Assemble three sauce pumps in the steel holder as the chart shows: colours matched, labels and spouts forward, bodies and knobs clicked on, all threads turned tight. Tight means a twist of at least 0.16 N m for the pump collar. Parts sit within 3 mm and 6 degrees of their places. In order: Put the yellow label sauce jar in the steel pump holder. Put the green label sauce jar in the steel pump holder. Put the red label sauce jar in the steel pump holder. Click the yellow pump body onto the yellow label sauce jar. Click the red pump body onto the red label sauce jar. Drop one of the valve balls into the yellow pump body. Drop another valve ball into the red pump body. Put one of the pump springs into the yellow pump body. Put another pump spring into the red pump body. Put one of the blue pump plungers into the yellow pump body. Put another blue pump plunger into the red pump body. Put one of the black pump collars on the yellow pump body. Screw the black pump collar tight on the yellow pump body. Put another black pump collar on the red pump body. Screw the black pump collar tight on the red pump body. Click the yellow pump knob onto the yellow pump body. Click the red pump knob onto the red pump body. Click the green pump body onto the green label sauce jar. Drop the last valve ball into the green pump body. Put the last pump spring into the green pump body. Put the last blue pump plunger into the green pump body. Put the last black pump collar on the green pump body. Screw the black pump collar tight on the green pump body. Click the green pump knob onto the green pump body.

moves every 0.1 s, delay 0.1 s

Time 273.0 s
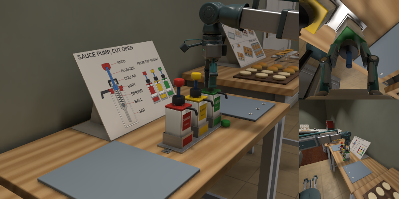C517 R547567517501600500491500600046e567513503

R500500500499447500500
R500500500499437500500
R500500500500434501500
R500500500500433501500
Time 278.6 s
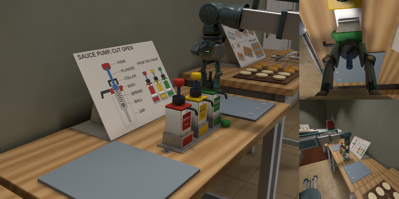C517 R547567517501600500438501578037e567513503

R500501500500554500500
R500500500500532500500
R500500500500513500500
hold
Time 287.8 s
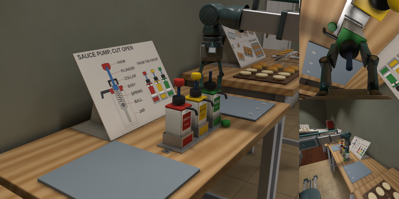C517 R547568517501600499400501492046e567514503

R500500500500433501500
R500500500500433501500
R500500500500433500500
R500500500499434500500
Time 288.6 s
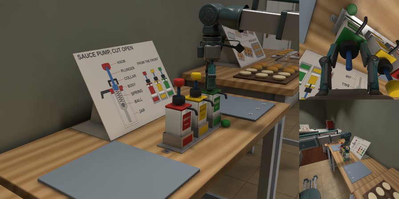C517 R547568517501600499516499401046e567514503

R500500500500433501500
R500500500500434500500
R500500500500434500500
R500500500499434500500
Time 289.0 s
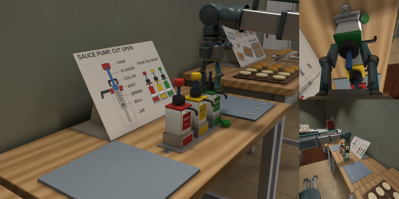C517 R547568517501600500583499445046e567514503

R500500500499433500500
R500500500499433500500
R500500500500446501500
R500500500500468501500
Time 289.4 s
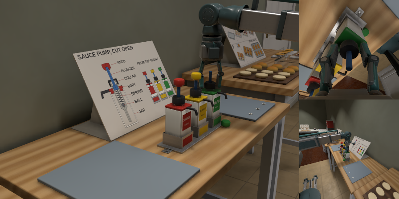C517 R547568517501600499598499520046e567514503

hold
R500500500500497500500
R500500500500500500481
hold
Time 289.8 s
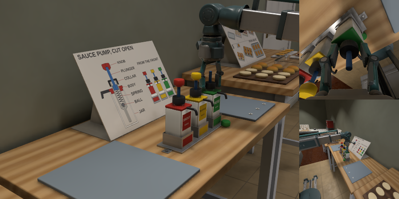C517 R547568517501600499595500531046e567514503

hold
hold
hold
hold
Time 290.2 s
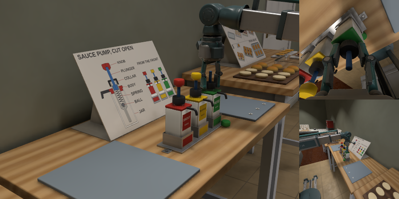C517 R547568517501600499595500531037e567514503

R500500500500512500500
R500500500500534500500
R500500500500553499500
R500500500500563499500
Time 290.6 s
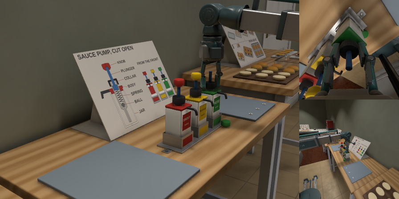C517 R547568517501600499600499498037e567514503

R500500500501566499500
R500500500501567499500
R500500500501567499500
R500500500500567499500
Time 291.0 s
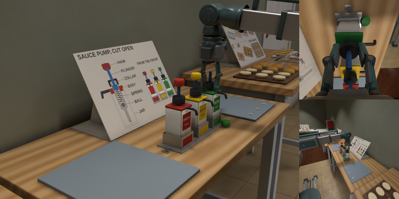C517 R547568517501600500567499425037e567514503

R500500500500566499500
R500500500500566500500
R500500499500566499500
R500500499500567499500
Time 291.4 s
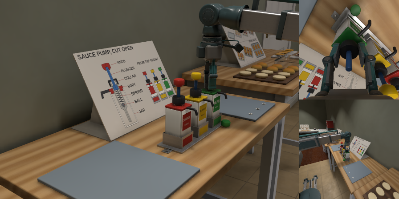C517 R547568517501600499491499400037e567514503

R500500500500567499500
R500500500500567500500
R500500500501567500500
R500500500501567499500
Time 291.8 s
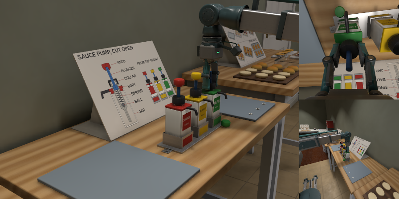C517 R547568517501600499420500439037e567514503

R500500500500566499500
R500500500500566499500
R500500500501567499500
R500500500501567499500
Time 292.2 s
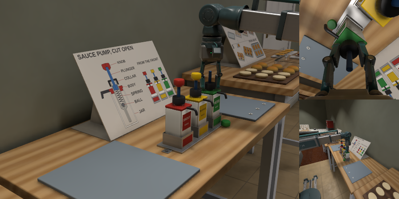C517 R547568517501600499401501517037e567514503

R501500500501567499500
R501500500500567499500
R501500500500567499500
R500500500500567500500
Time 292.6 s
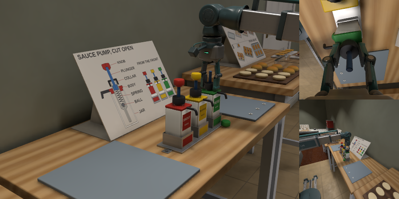C517 R547568517501600499445501583038e567514503

R500500500500556500500
R500500500500534500500
hold
hold
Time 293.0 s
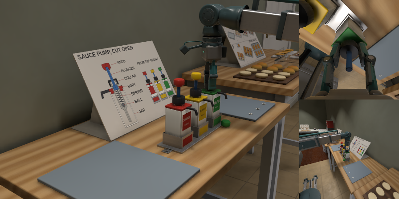C517 R547568517501600499491501600037e567514503

hold
hold
R500500500500513500500
R500500500500526500500
R500500500500535499500
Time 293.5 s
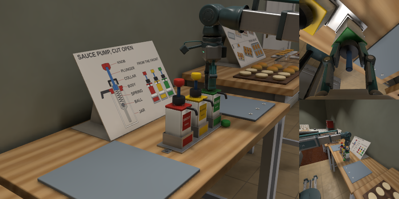C517 R547568517501600499499501600037e567514503

R500500500500535499500
R500500500500525500500
hold
R500500500500505500500
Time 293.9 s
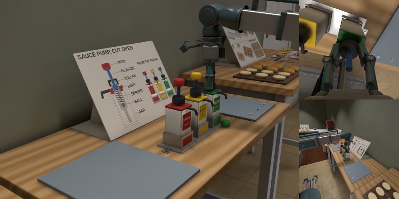C517 R547568517501600499532500595037e567514503

hold
hold
R500500500500501500510
R500500500500501500509
hold
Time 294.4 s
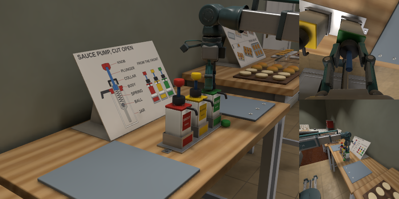C517 R547568517501600499535500594036e567514503

hold
R500500500500501500500
hold
hold
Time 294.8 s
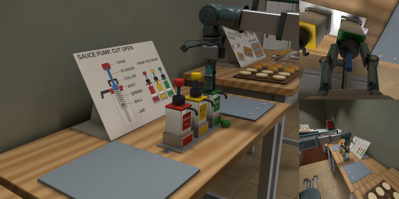C517 R547568517501600499536500593045e567514503

hold
R500486500
R500471500
R500452500
R500444500
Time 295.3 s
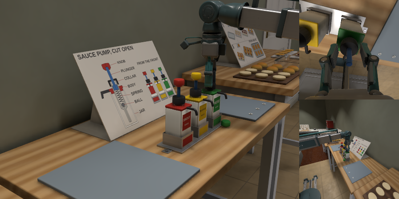C517 R547562517501600499536500593046e567507503

R499449500
R500462500
R500479500
hold
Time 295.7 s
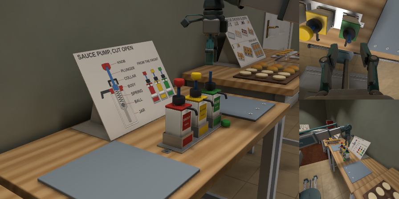C517 R547545517501600499536500593045e567494503

hold
hold
B500501500
B500508500
B501521500
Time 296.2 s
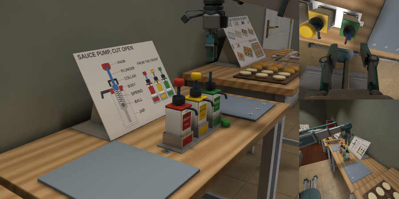C517 R547544517501600499536500593045e566493503

B501536500
B500548500
B500556500
B501558500
